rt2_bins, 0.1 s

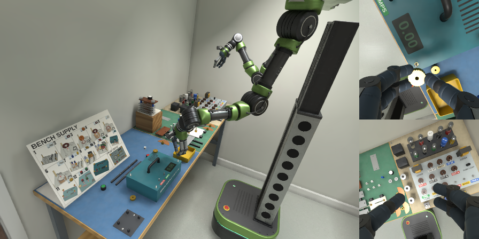R 536 -265 1242, 37 -4 -93, -26 -96 -6, 42, tips 0 -30 145, 12 29 147, -12 29 146. L 442 534 939, -2 2 -100, 87 -50 -2, 15, tips 0 15 145, 12 -17 147, -12 -17 146. Base. Camera 111 1299 1556, 36 -81 -46, -89 -45 9

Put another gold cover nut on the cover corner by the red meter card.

0 128 128 128 128 128 128 171 128 128 128 128 128 128 128 128 128 128 128 128 128 128 128 254 128 128 128 128 128 128 128 128 128 128 128 128
